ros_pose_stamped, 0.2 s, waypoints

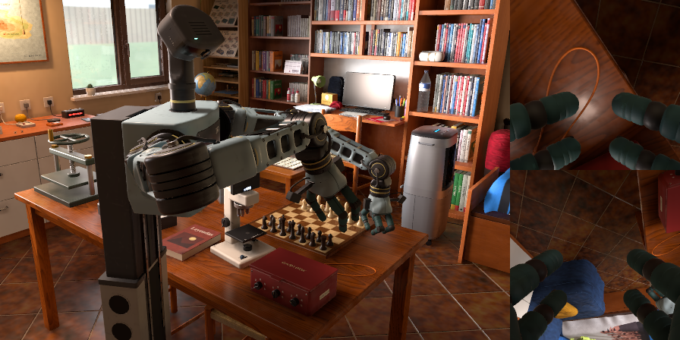R 439 -136 1146, 32 30 -90, -68 73 0, 48, tips 19 -32 131, 19 32 131, -19 32 131, -19 -32 131. L 559 314 905, -1 0 -100, 42 -91 -1, 20, tips 19 18 109, 19 -18 109, -19 -18 109, -19 18 109. Base. Camera 439 -1076 1538, -18 94 -30, 98 19 0
right_pose: {position: {x: 0.4391, y: -0.1363, z: 1.1462}, orientation: {x: -0.357, y: 0.907, z: 0.082, w: 0.209}}
right_gripper: {position: 0.0477}
right_thumb: {thumb_x: 0.0186, thumb_y: -0.0319, thumb_z: 0.1313}
right_index: {index_x: 0.0186, index_y: 0.0320, index_z: 0.1311}
right_middle: {middle_x: -0.0186, middle_y: 0.0318, middle_z: 0.1310}
right_ring: {ring_x: -0.0186, ring_y: -0.0317, ring_z: 0.1310}
left_pose: {position: {x: 0.5588, y: 0.3136, z: 0.9053}, orientation: {x: -0.976, y: -0.218, z: 0.007, w: 0.002}}
left_gripper: {position: 0.0199}
left_thumb: {thumb_x: 0.0186, thumb_y: 0.0181, thumb_z: 0.1089}
left_index: {index_x: 0.0186, index_y: -0.0180, index_z: 0.1090}
left_middle: {middle_x: -0.0186, middle_y: -0.0179, middle_z: 0.1087}
left_ring: {ring_x: -0.0186, ring_y: 0.0184, ring_z: 0.1093}
base: {forward: 0.0000, left: 0.0000, turn_left: 0.000}

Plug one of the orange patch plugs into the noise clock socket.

right_pose: {position: {x: 0.4392, y: -0.1362, z: 1.1461}, orientation: {x: -0.357, y: 0.907, z: 0.083, w: 0.209}}
right_gripper: {position: 0.0478}
right_thumb: {thumb_x: 0.0186, thumb_y: -0.0323, thumb_z: 0.1313}
right_index: {index_x: 0.0186, index_y: 0.0322, index_z: 0.1311}
right_middle: {middle_x: -0.0186, middle_y: 0.0319, middle_z: 0.1310}
right_ring: {ring_x: -0.0186, ring_y: -0.0318, ring_z: 0.1309}
left_pose: {position: {x: 0.5584, y: 0.3128, z: 0.8691}, orientation: {x: -0.976, y: -0.218, z: 0.000, w: 0.002}}
left_gripper: {position: 0.0201}
left_thumb: {thumb_x: 0.0186, thumb_y: 0.0183, thumb_z: 0.1089}
left_index: {index_x: 0.0186, index_y: -0.0182, index_z: 0.1088}
left_middle: {middle_x: -0.0186, middle_y: -0.0181, middle_z: 0.1089}
left_ring: {ring_x: -0.0186, ring_y: 0.0180, ring_z: 0.1086}
base: {forward: -0.0001, left: 0.0000, turn_left: 0.000}
